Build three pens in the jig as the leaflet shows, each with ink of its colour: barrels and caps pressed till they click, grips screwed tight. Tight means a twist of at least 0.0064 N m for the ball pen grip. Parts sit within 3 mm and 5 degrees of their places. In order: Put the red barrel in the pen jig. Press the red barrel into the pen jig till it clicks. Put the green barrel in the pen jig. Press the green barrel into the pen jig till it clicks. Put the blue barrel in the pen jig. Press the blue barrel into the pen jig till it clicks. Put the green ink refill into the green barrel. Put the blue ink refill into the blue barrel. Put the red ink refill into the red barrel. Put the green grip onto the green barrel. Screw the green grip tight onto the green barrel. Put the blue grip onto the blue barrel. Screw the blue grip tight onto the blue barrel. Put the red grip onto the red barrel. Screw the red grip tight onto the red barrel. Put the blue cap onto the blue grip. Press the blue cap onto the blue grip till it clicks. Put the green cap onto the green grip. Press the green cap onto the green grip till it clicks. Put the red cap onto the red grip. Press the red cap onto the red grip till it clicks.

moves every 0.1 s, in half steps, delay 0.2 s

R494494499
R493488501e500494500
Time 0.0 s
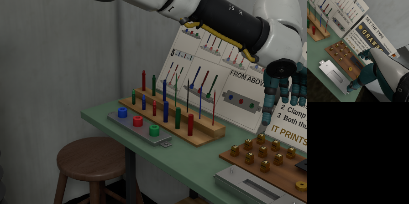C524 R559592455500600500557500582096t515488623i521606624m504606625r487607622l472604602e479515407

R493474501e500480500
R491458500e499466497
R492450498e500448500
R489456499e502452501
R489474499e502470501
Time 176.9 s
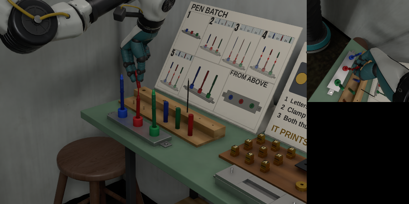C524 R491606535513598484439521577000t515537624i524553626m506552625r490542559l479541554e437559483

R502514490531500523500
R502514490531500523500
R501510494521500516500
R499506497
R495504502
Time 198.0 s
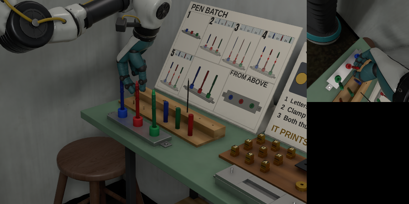C524 R491613534526595483422531553013t515532624i524561626m506561625r490540566l479539559e433561490

hold
hold
hold
Rt500505500i500494500m500495500
hold
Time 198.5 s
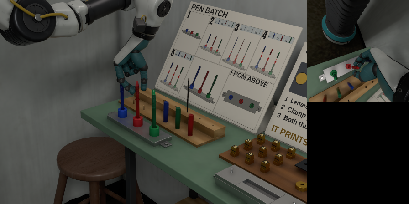C524 R491613534530595493408531523013t515532624i524561626m506561625r490540566l479539559e433559495

Rt500505500i500493499m500495500
Rt500505500i500498499m500495500
Rt501500500m500495500
Rt501503499i499497499m500499499
Rt501505498i499495499r500501498l500500498
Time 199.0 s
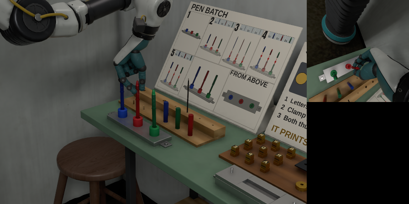C524 R491613534530595492408531524003t514537625i524556626m506554626r490540566l479539559e433559495

Rr500500497
Rm500499499l500500497
Rr500500497
R497496501500524500500l500501498
R497496501500568500500r500501498
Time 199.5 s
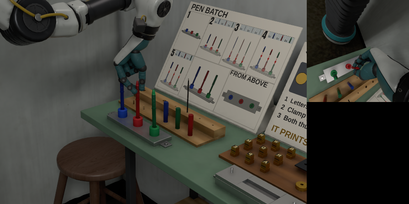C524 R491613534530595492408531524002t515537624i524555626m507554625r490540563l478539557e433559495

R499496502498606499500
R502496501500622500500t501505499r500501499l501500499
R501496503501624498500t501506499i499496499m500498500r500501499
R502496501501624498500r500501498
R502496501501622498500t501506498i499495498l500500499
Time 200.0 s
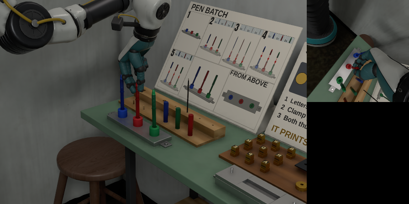C524 R491613534518595475443531576002t514538624i524555626m507554625r490541561l479540555e433561488

R503496499501624498500
R501498498501624498500
R501498498501624498500
R501496498500624500500
R501496498500628500500
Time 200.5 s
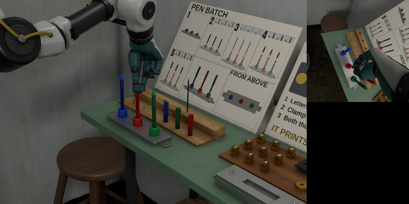C524 R491613534488595471536531588001t514538624i524555626m507554625r490542559l479540554e428567477

R499496497500628500500
R500496496498630499500
R498496495498628499500
R495496496498630499500
R495496496500630500500
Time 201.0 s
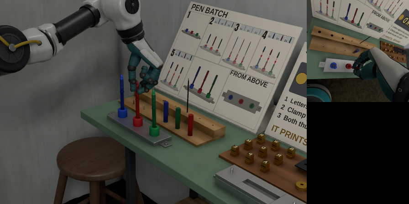C524 R491613534469595497594531511001t514538624i524555626m507554625r490542559l479540554e422571480

R495496496500632500500t503506499
R495496497500630500500
R492496498497628501500
R492496498499622502500
R494496499499580502500
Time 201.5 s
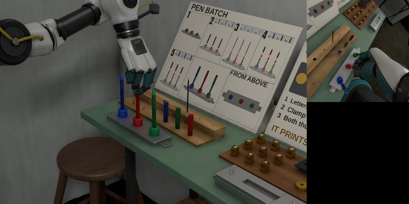C524 R491613534483595526554531422001t515538625i524555626m507554625r490542559l479540554e420570492

R496496498499536502500
hold
Rt501505498i499496499
Rr500500501
Rt501502499i499498499m500500499
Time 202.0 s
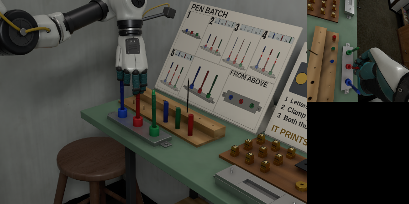C524 R491613534496595531512531406001t515538625i525555626m507554625r490542559l479540554e423567498

Rt500500501i500500499m500500501r500500499
Rt500498500i500502500m500502500r500500499
Rt500496500i500504500m500504500
Rt500494499i500506500m500507499r500500502l500500501
Rt500496500i499505500m500506500r500500503l500500502
Ri499502500r500500503
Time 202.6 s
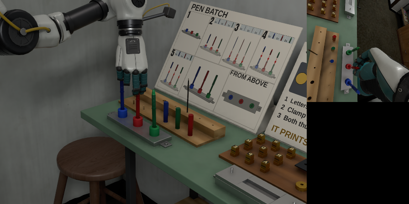C524 R491613534496595530512531406007t515535625i525558626m507557625r490542559l479540554e423566498

Rt500501500l500500502
R497496501500474500500r500500502
R499496502500428500500l500500502
R501498503500390500500r500500502
R502498501501374498500l500500502
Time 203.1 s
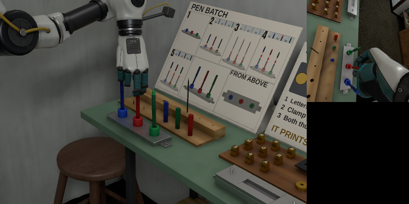C524 R491613534492595530522531407013t515533625i524561626m507561625r490542563l478540557e423567498

R501496503501372498500r500499501
R499496502500370500500r500499501
R498496504500370500500l501499501
R497496505500370500500r500499501
R497496505501370498500
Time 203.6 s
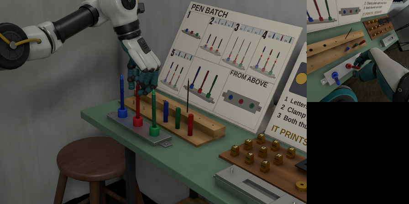C524 R490613534470595508591531473013t515533624i524561625m507561625r490541565l478540559e420571487

R496496505500370500500
R496496505502370501500
R494496504502374501500
R495496502502376501500
R493496501500378500500
